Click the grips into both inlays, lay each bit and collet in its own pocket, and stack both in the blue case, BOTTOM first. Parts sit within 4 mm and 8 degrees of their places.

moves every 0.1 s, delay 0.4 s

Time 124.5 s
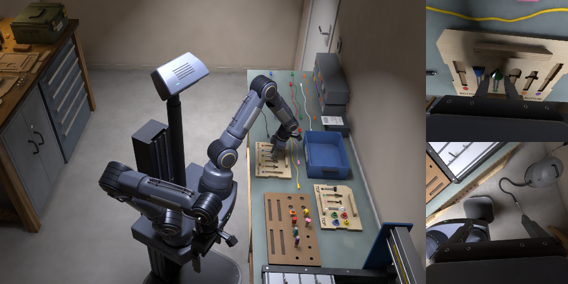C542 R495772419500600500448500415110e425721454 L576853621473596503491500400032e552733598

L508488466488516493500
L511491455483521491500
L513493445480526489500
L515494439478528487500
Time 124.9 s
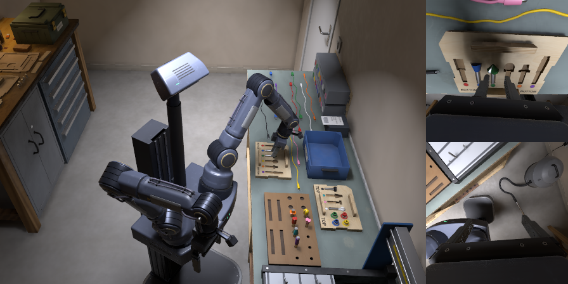C542 R495772419500600500448500415110e425721454 L577847617475597500485496401036e548730596

L515494437477529487500
L515494436477530487500
L516494436476531487500
L516494436476530487500
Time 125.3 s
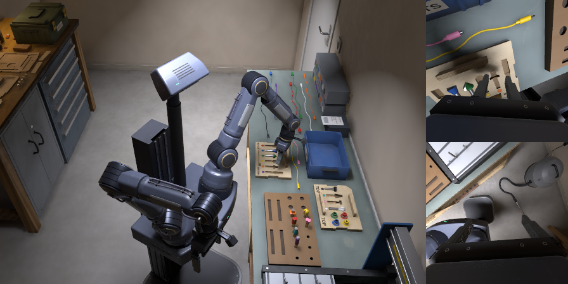C542 R495772419500600500448500415110e425721454 L582844596486597481451477416036e542726595

L516493437477529487500
L516493435476530487500e529527514
L516494436476530487500e534534513
L515494441478528488500e536536508
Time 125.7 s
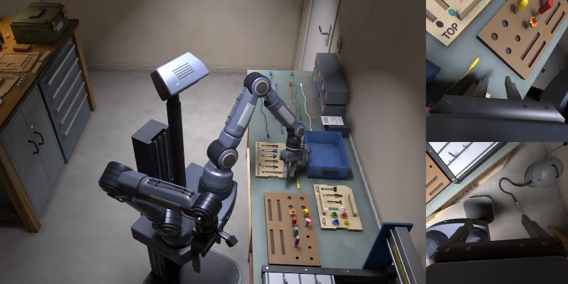C542 R495772419500600500448500415110e425721454 L589841568489588453415467458036e545728597

L513494445480526489500
L511496455483521490500
L507498467488515493500
L504501480493509496500
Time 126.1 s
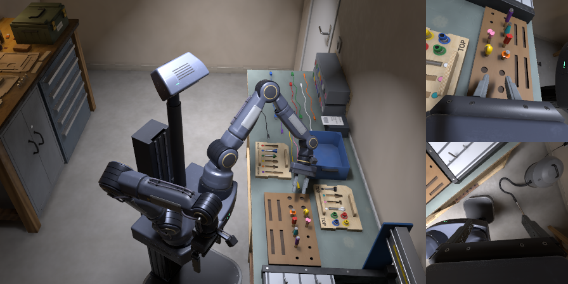C542 R495772419500600500448500415110e425721454 L596839540478571433403480510036e557739602

L501504490496504498500
L500504497498501499500
L500503500
hold
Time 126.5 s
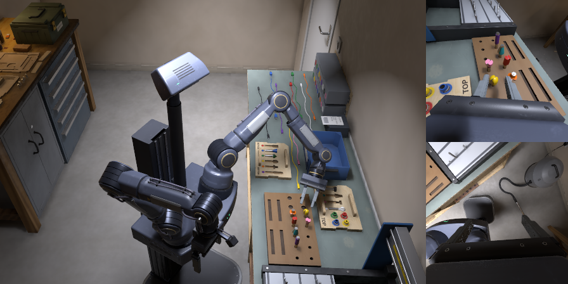C542 R495772419500600500448500415110e425721454 L601837522465558427409497541036e570753602

hold
hold
hold
hold
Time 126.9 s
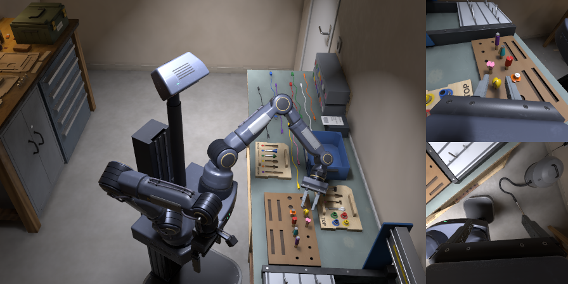C542 R495772419500600500448500415110e425721454 L601839521465557426410500543036e573757601

L499505500
L499512500500501499500
L499515501
L499515501
L499511501
L499506500500500500483
hold
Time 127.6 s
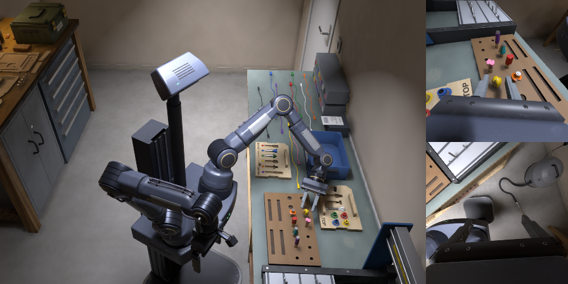C542 R495772419500600500448500415110e425721454 L601842521465557426410500543036e574759601

hold
hold
hold
hold
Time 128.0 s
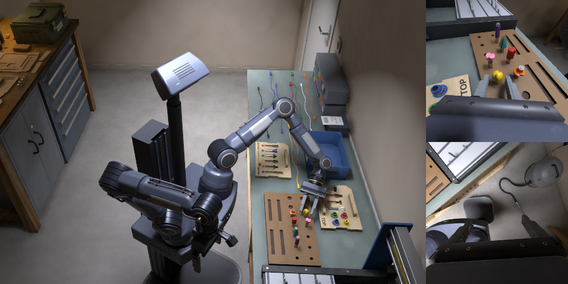C542 R495772419500600500448500415110e425721454 L601847521464557426410500543036e576762601

hold
L498499500500500500495
hold
hold
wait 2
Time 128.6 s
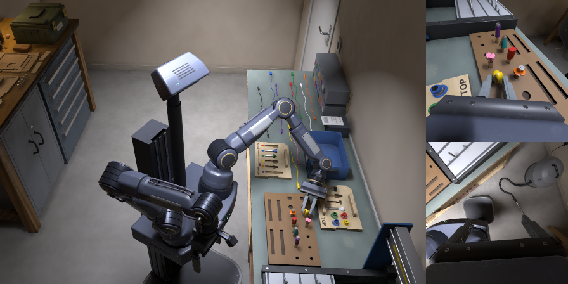C542 R495772419500600500448500415110e425721454 L601847521464557426410500543023e576762601

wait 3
L499495501
L498491501
L498483500
L499478501
L498478505502498501500
L496483510504494503500
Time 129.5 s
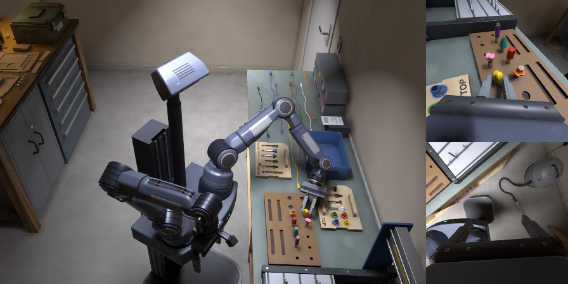C542 R495772419500600500448500415110e425721454 L601846521464557426410500543023e575762601

L493490521508489505500
L491497531512484507500
L488500542516478509500
L485501551520473511500
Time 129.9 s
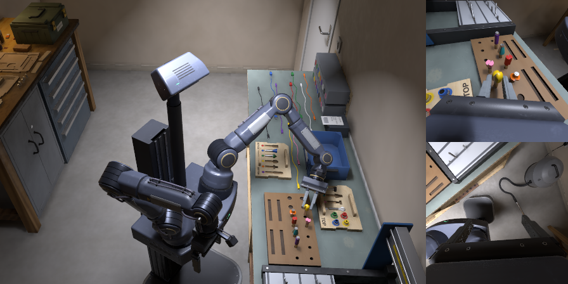C542 R495772419500600500448500415110e425721454 L601838522465558426409499542023e572756601

L484502556522471512500
L483502558523470513500
L483502558523470513500
L483503558523470513500
